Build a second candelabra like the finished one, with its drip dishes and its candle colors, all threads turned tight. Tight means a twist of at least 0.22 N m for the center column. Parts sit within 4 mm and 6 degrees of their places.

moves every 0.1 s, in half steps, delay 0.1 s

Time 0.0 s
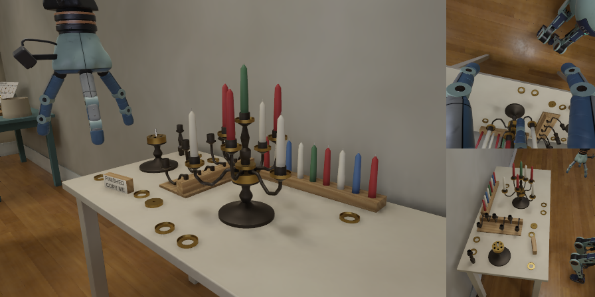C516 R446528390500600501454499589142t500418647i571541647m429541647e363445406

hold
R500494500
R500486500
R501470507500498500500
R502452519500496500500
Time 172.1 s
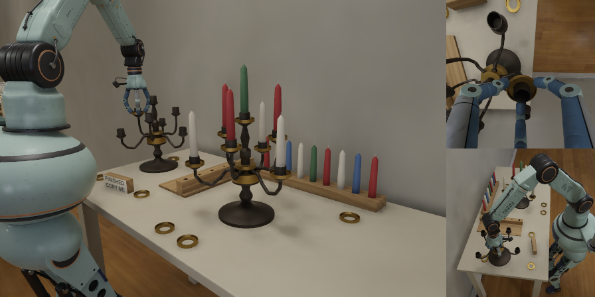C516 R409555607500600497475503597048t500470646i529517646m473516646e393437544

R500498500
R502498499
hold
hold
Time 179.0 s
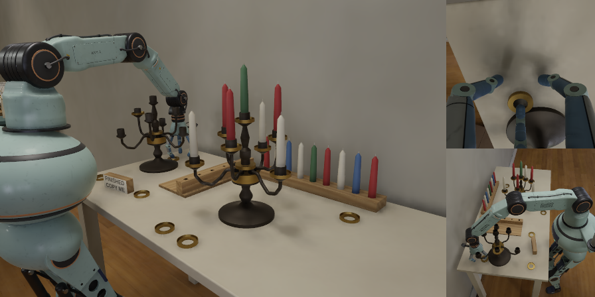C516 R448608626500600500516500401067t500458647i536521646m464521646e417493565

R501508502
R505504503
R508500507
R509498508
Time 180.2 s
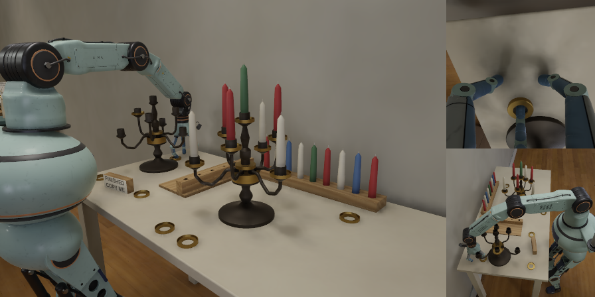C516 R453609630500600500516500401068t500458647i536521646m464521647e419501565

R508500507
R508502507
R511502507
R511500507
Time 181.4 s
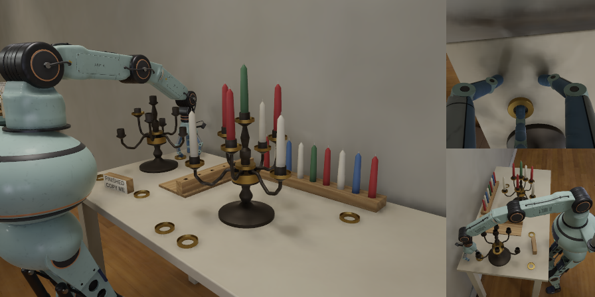C516 R457609633500600500516500401068t500458647i536521646m464521647e420511564

R500494500
R498488497
R488480492
R480476485
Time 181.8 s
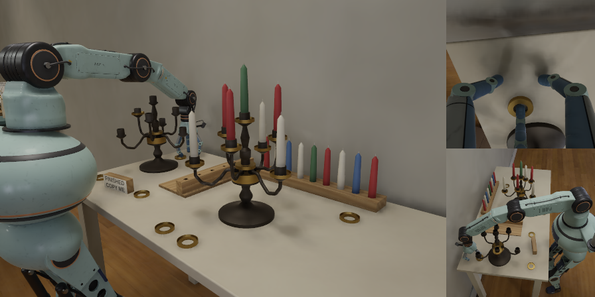C516 R457608633500600500516500401068t500458647i536521646m464521647e419505564

R470480475
R462488469
R466492473
R476496483
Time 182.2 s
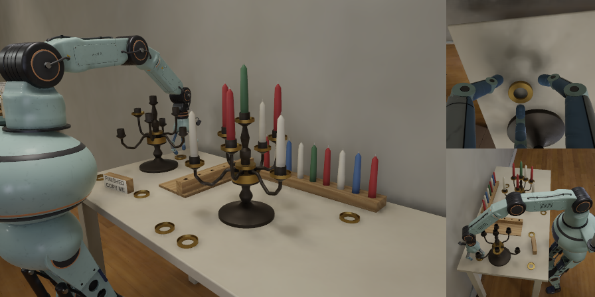C516 R450604628500600500516500401068t500458647i536521646m464521647e417491564

R488498492
hold
hold
hold
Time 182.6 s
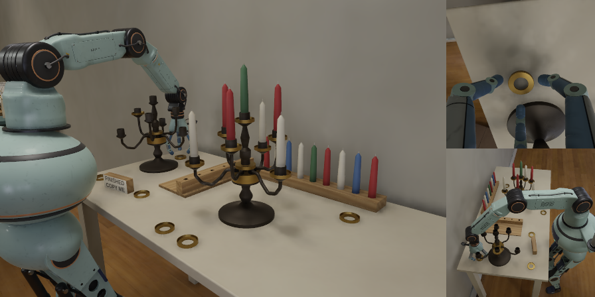C516 R448604626500600500516500401068t500458647i536521646m464521647e417489564

hold
R500504500
R501510502
R501512502
R502512499
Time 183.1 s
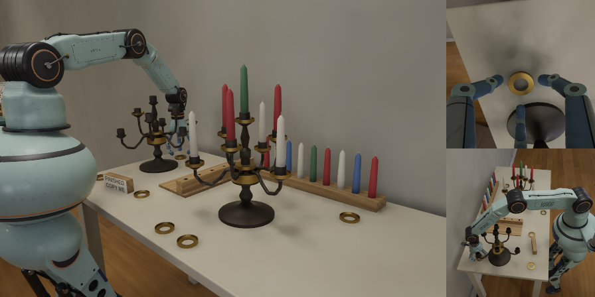C516 R448605626500600500516500401068t500458647i536521646m464521647e417490564

R502512499
R500510500
R500510500
R500510500
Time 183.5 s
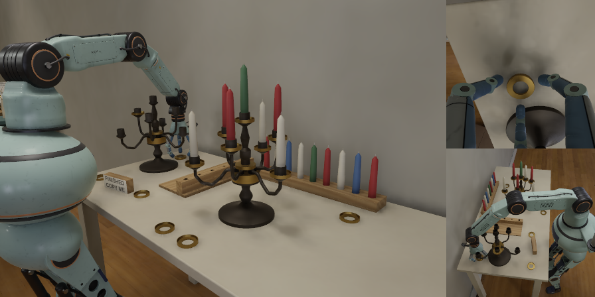C516 R448607626500600500516500401068t500458647i536521646m464521647e417492565

R501510502
R501510502
R500508500
R499506498
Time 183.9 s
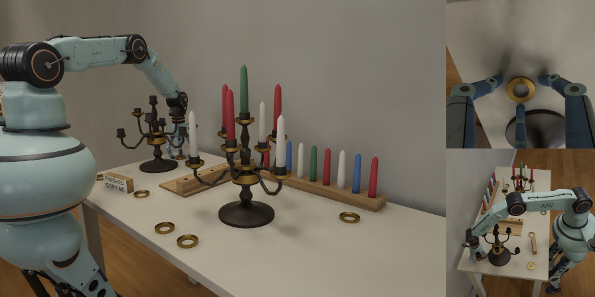C516 R448610626500600500516500401068t500458647i536521646m464521647e417494565

R500500500
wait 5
R499502498
R499502498499500498500t500505500i496498500m504498500
hold
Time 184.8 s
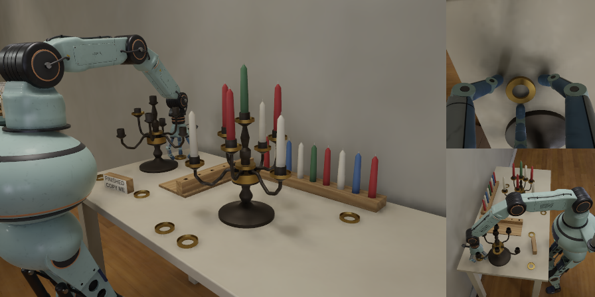C516 R448610626500600500516500401067t500458647i536521646m464520646e417494565

Rt500505500i496498500m504498500
Rt500505500i496498500m504498500
Rt500505500i496498500m504498500
Rt500505500i496498500m504498500
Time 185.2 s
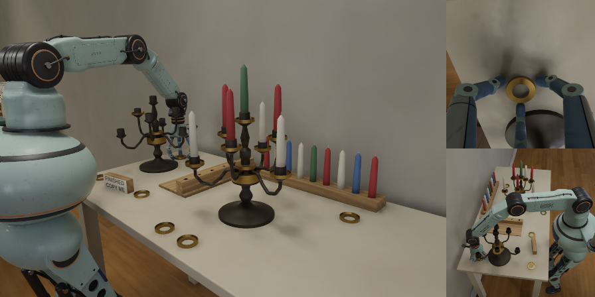C516 R448610626500600500516500401057t500464647i532518646m468518646e417494565

Rt500505500i496498500m504498500
Rt500505500i496498500m504498500
Rt500505500i496498500m501499500
Rt500503499i496498499m504498499
Rt500508497i491494497m510494497
Rt500512495i485491494m516491494
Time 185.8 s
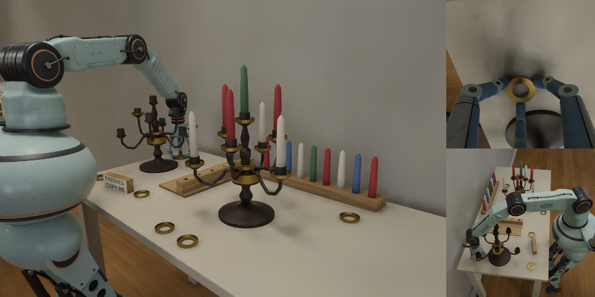C516 R448610626500600500516500401048t500469647i528516647m471517646e417494565

Rt500512496i485491494m516491494
R500492500
R500480500
R500472500
R500474500
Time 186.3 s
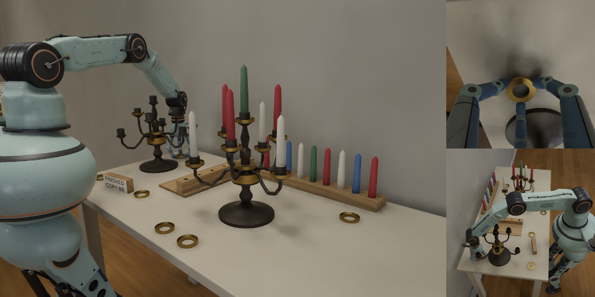C516 R448607626500600500516499401047t500470646i527516646m472517646e417491565

R500484500
R500494500
hold
hold
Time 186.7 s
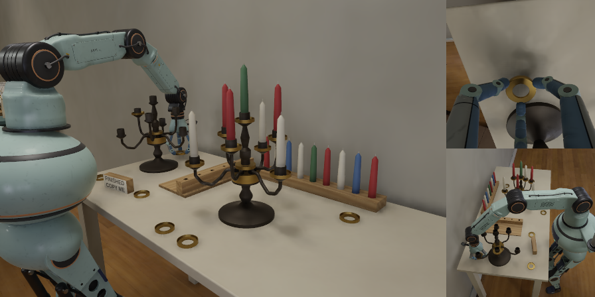C516 R448604626500600499516499401047t500470646i527516646m472517646e417489564

R500492500
R503482500
R507462499500502500500
R512442498500504500500
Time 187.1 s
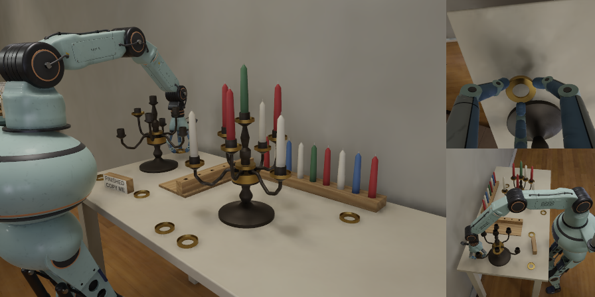C516 R449600626500600500515499401047t500470646i527516646m472517646e417486564

R517420499500506500500
R523404497500508500500
R530394496500512500500
R535388495498512501500
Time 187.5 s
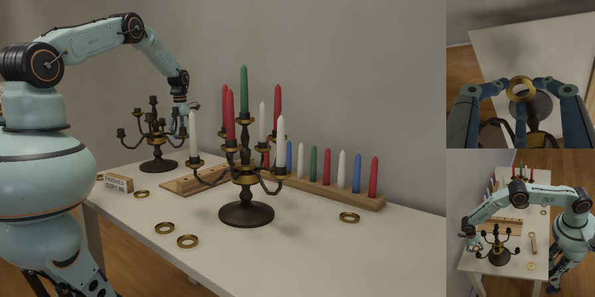C516 R454580625501600500509500400047t500470646i527516646m472517646e417473560

R537384496498512501500
R538392493500514500500
R542402482500514500500
R545420467498512501500
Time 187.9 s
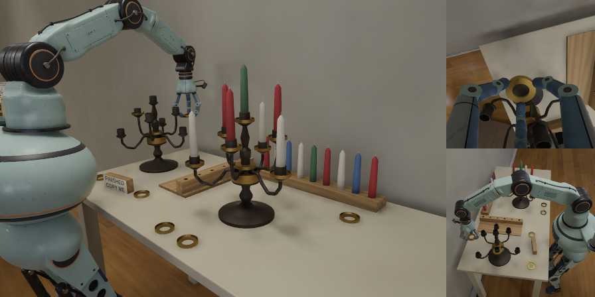C516 R462556623500600500499500400047t500470646i527516646m472517646e419463554

R550444447498512501500
R555466428499514498500
R555490412499514498500
R555506402500512500500
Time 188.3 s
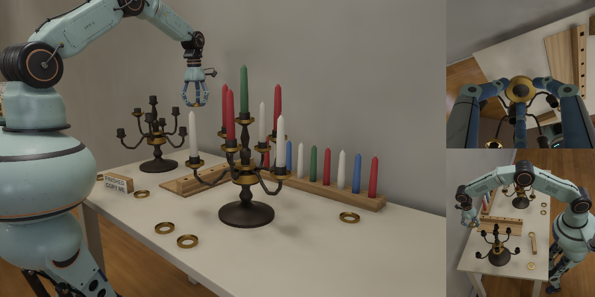C516 R474548608501600500489500401047t500470646i527516646m472517646e423454545

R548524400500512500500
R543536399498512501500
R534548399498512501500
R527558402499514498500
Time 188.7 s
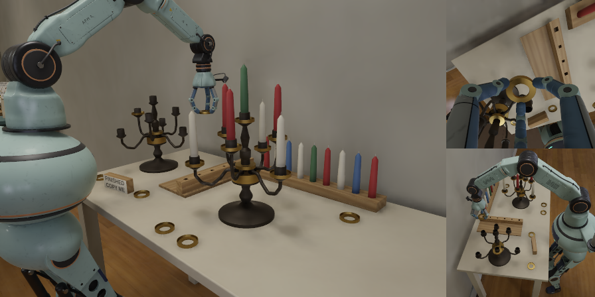C516 R483556586500600500480500402047t500470646i527516646m472517646e429449535

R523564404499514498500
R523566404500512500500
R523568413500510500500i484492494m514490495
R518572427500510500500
